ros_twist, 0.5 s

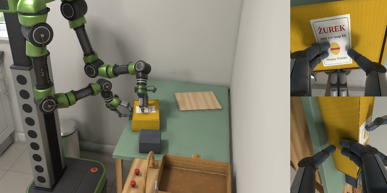R 455 31 846, 83 7 -55, 55 5 84, 8, tips 0 -15 145, 12 10 145, -12 12 146. L 538 38 897, 9 0 -100, 0 -100 0, 38, tips 0 27 145, 12 -26 146, -12 -29 147. Base. Camera 885 -1588 1905, -18 85 -49, 98 21 1

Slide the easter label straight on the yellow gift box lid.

right_twist: {linear: {x: 0.057, y: 0.006, z: 0.000}, angular: {x: 0.00, y: 0.00, z: 0.00}}
right_gripper: {position: 0.017}
right_thumb: {thumb_x: 0.000, thumb_y: 0.000, thumb_z: 0.000}
right_index: {index_x: 0.000, index_y: 0.007, index_z: 0.002}
right_middle: {middle_x: 0.000, middle_y: -0.001, middle_z: -0.002}
left_twist: {linear: {x: 0.007, y: 0.002, z: -0.003}, angular: {x: 0.00, y: 0.00, z: 0.00}}
left_gripper: {position: 0.037}
left_thumb: {thumb_x: 0.000, thumb_y: 0.000, thumb_z: 0.000}
left_index: {index_x: 0.000, index_y: 0.000, index_z: 0.000}
left_middle: {middle_x: 0.000, middle_y: 0.007, middle_z: 0.000}
cmd_vel: {linear: {x: 0.000, y: 0.000}, angular: {z: 0.000}}
